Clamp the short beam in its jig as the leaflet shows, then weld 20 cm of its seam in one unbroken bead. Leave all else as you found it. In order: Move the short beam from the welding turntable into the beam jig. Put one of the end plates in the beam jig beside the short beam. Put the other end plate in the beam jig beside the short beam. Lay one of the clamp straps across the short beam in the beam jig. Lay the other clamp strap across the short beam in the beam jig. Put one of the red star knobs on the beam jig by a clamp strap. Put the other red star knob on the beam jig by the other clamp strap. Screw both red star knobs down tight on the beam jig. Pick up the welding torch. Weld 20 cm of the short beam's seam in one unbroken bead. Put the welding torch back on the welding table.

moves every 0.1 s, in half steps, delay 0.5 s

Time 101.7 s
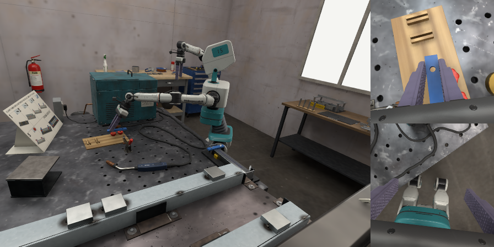C522 R493585705500600499521500598128e547538754 L388659580454586478460501591025e496595586

L577484591502546496500
L580488592503546498500e536504470
L582490591505548501500e533502474
L584492592505548504500
L586494591503548505500
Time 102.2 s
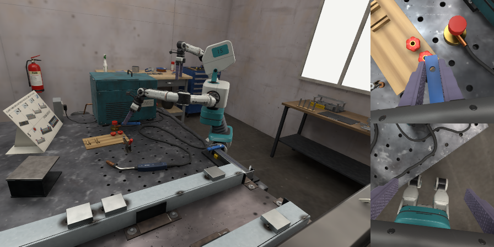C522 R493585705500600499521500598128e547538754 L408654605453589500501501600025e509592572

L579494583503544505500
L568498569505538504500
L549500548504528502500
L532500530501518502500
L515498514
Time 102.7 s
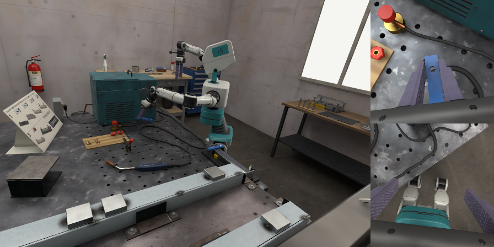C522 R493585705500600499521500598128e547538754 L431651630456587522543499590025e518594564

hold
hold
hold
hold
B495500503
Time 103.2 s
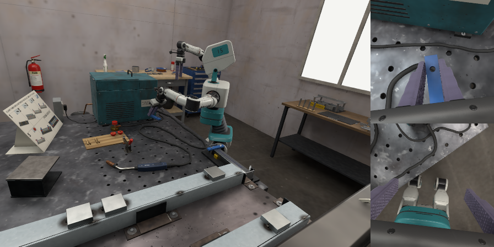C522 R493585705500600500521500598128e547538754 L445651643460585535566500575025e520596562

B487500509
B478500515
B469499521
B461499527
B454499532
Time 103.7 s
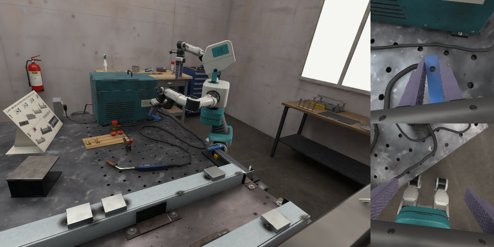C522 R494585705500600499521500598128e547538754 L446651643460585534565500576025e521596562

R503498498 L503498498 B448498535
B442498539
B438498543
R502500499 B435497545
B433497546
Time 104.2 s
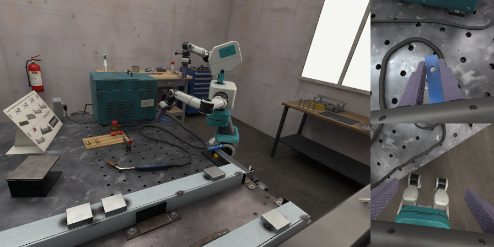C522 R510585694501600500512500599128e559538748 L468651628457585531558500581025e550596554

B431497547
B432497547
B434497546
L500498500 B436497544
B440498541
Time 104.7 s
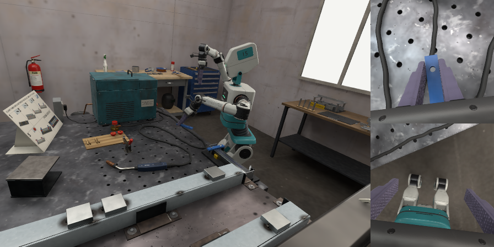C522 R544585677500600500496500600128e584538738 L513651605453585524544500590025e607596546

B445498538
R498500501 B451498534
B458499529
L498500501 B465500523
B473500518
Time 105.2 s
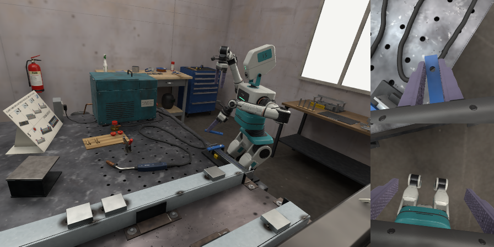C522 R582585666500600500479500598128e610538733 L564651589449585515528500596025e666596547

L497500502 B482500513
R497500502 B491500507
B501500504
B510500508
R497502499 B520500517
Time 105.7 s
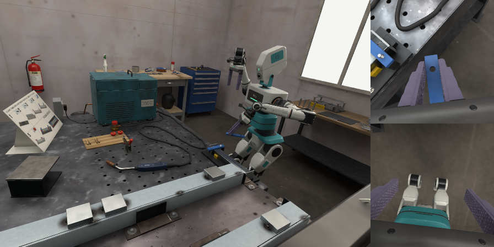C522 R606585662500600500469500595128e627538732 L596651584448585510518500598025e702596553

B529501527
R498502497 L501500497 B537501536
B544502543
B551502549
B557503555
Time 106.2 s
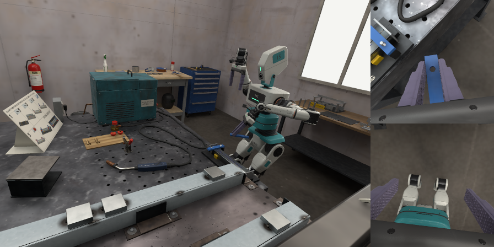C522 R605585659500600500465501594128e624538729 L598651581448585507514500599025e705596553

B562503559
L502502499 B565504562
R502500499 B567504564
L502500499 B568504565
B567504564
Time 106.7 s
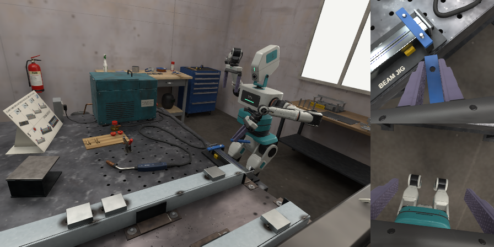C522 R589585633500600500450500586128e595538705 L595651555447585499497500600025e705596546

B565504562
B561504558
B556503554
B550502548
B544501542
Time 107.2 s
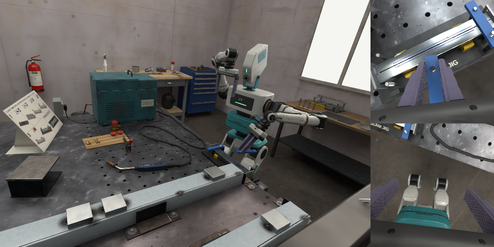C522 R573585592501600500430500572128e562538664 L598651518449585486473500596025e708596536

B536501534
B527501526
L499496503 B517501517
R500498504 L498496504 B508500508
hold
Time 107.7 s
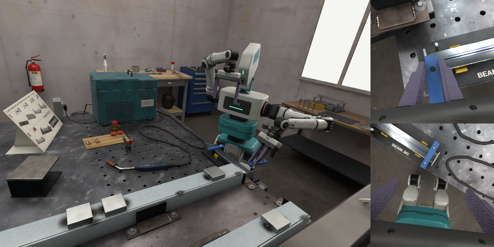C522 R568585557501600500417500556128e543538625 L608651489453585476455500589025e711596529

hold
hold
hold
hold
hold
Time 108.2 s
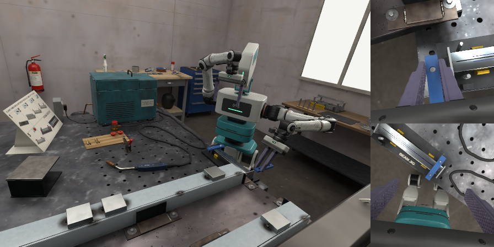C522 R568585547500600500414500552128e539538613 L611651481454585474450500586025e712596526

L491500505
L479500508
L466502513
L455502517
L448502519500498500500
L448502519
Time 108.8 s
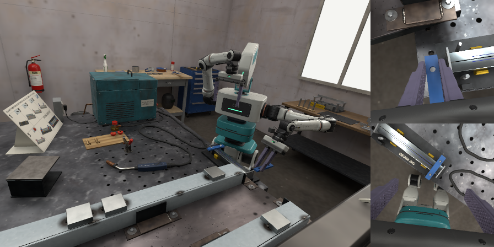C522 R568585547501600500414500552128e539538614 L611651482454585474450500586025e712596527

L449504521
L453506519
L466510513e469488486
L481516507
L493516504
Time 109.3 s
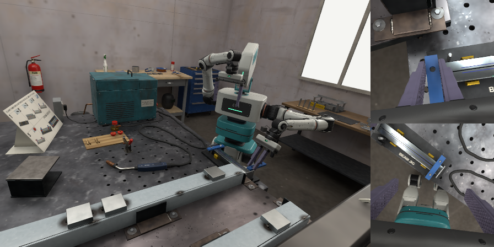C522 R568585547500600500414500552128e539538614 L601652485455585473449500586025e705594521

L499516503
L500516500
L500516500
L500516500
L500516500
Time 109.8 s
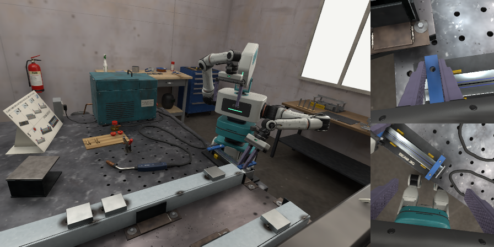C522 R568585547500600500414500552128e539538614 L590655489455585473449500586025e695591517

L500522500
L500512500
L500502500
hold
hold
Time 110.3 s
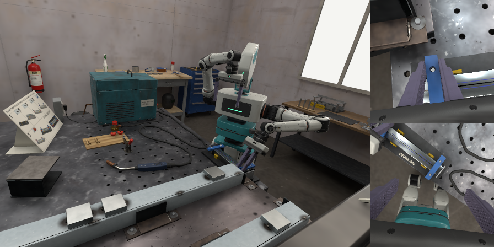C522 R568585548500600500414500552128e539538614 L590660490455585473449500586025e695593516

hold
hold
hold
hold
L498498501
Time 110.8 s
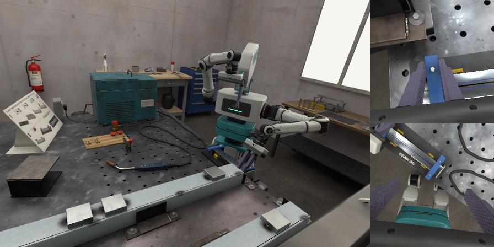C522 R568585547501600500414500552128e539538614 L590662490455585473449500586025e695594516

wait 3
R500496500 L500494500
R500484500e500482500 L500482500e500480500
R500468500e498464501 L500466500e497464499
R500456500e498456501 L498454501e497454499
R498448501e502458499 L498448501e498454501
R500450500e503460498 L500450500e500456500
R501458502e502460499 L502456499e500458500
R500462500e500460500 L503460501e500460500
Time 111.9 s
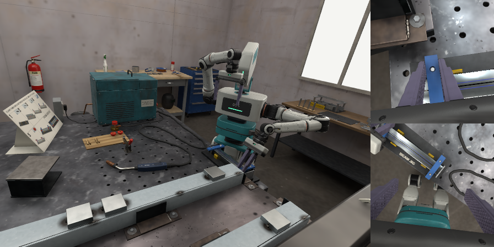C522 R568582547500600500414500552128e539537614 L590660490455585473449500586025e695592516

R500462500e498460501 L501462502e500460500
R500462500e498460501 L500462500e499460498
R500470500e497460502 L500470500e497462499
R500486500e497474502 L500484500e497478499
hold
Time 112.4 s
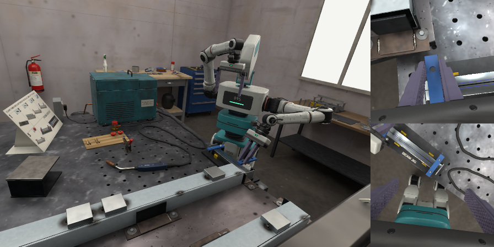C522 R568569547500600500414500552128e539525613 L590647490455585473449500586025e695580516

hold
hold
hold
hold
hold
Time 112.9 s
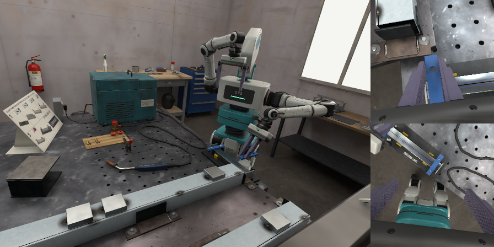C522 R568562547500600500414500552128e539515614 L590640490455585473449500586025e694571516

R505502501500498496500
R513508502503498489500
R520514502505496485500
R527516503505494481500
R534516503505494474500
R541516506508494467500
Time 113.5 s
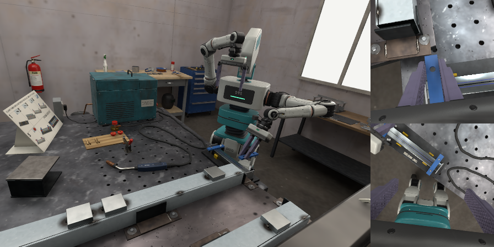C522 R569563547502600500414502551128e538515614 L590640490455585473449500586025e694571516

R547516509510494462500
R554510512511494456500
R556500516513496451500e452534486
R556490516513498448500e449538488
R556480516515498442500e444548487
